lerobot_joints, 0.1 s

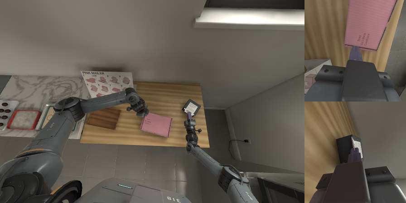R joints 15 27 -80 52 53 -2 -18, 509 -250 85, 96 10 -25, 27 -13 96, 0. L joints 49 32 -81 90 -66 -27 44, 406 108 162, 0 -17 -99, -100 4 0, 0. Torso joints 727. Base. Head 12 69. Camera 215 12 974, 36 8 -93, 21 -98 0
{"right_j1.pos": 15.3, "right_j2.pos": 26.9, "right_j3.pos": -80.2, "right_j4.pos": 52.2, "right_j5.pos": 52.7, "right_j6.pos": -2.2, "right_j7.pos": -18.0, "right_grip.pos": 0, "left_j1.pos": 49.1, "left_j2.pos": 32.3, "left_j3.pos": -81.3, "left_j4.pos": 90.3, "left_j5.pos": -65.5, "left_j6.pos": -27.0, "left_j7.pos": 44.1, "left_grip.pos": 0, "t1.pos": 726.7, "forward.pos": 0.0, "left.pos": 0.0, "turn_left.pos": 0.0, "pan.pos": 11.9, "tilt.pos": 68.7}

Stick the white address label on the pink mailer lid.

{"right_j1.pos": 15.4, "right_j2.pos": 32.0, "right_j3.pos": -80.7, "right_j4.pos": 62.6, "right_j5.pos": 52.0, "right_j6.pos": -6.6, "right_j7.pos": -21.2, "right_grip.pos": 1, "left_j1.pos": 49.1, "left_j2.pos": 32.3, "left_j3.pos": -81.3, "left_j4.pos": 90.4, "left_j5.pos": -65.6, "left_j6.pos": -27.1, "left_j7.pos": 44.1, "left_grip.pos": 5, "t1.pos": 726.6, "forward.pos": -0.1, "left.pos": 0.1, "turn_left.pos": 0.0, "pan.pos": 12.1, "tilt.pos": 68.7}
